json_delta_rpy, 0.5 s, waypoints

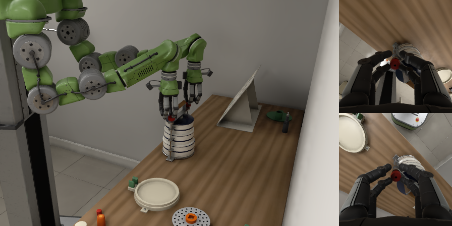R 525 -32 223, 0 0 -100, -34 94 0, 15, tips 18 -16 147, 18 15 146, -18 19 149, -18 -16 146. L 625 142 222, 0 0 -100, 34 -94 0, 15, tips 19 15 147, 18 -15 147, -18 -19 148, -18 15 147. Base. Camera 576 -1200 724, -4 92 -39, 100 5 3

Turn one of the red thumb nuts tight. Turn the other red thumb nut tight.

{"right": {"position": {"x": 12.9, "y": -10.8, "z": 1.6}, "rotation": {"roll": -0.3, "pitch": 0.2, "yaw": 65.3}, "thumb": {"thumb_x": -0.2, "thumb_y": 0.3, "thumb_z": 0.2}, "index": {"index_x": 0.0, "index_y": 0.3, "index_z": 0.1}, "middle": {"middle_x": 0.0, "middle_y": -3.0, "middle_z": -2.0}, "ring": {"ring_x": 0.0, "ring_y": -0.3, "ring_z": -0.2}}, "left": {"position": {"x": -16.1, "y": 13.0, "z": 1.0}, "rotation": {"roll": -0.2, "pitch": -0.4, "yaw": 64.9}, "thumb": {"thumb_x": 0.0, "thumb_y": 0.7, "thumb_z": 0.0}, "index": {"index_x": 0.0, "index_y": 0.1, "index_z": -0.4}, "middle": {"middle_x": 0.0, "middle_y": 3.8, "middle_z": -1.8}, "ring": {"ring_x": 0.0, "ring_y": -0.1, "ring_z": 0.0}}}
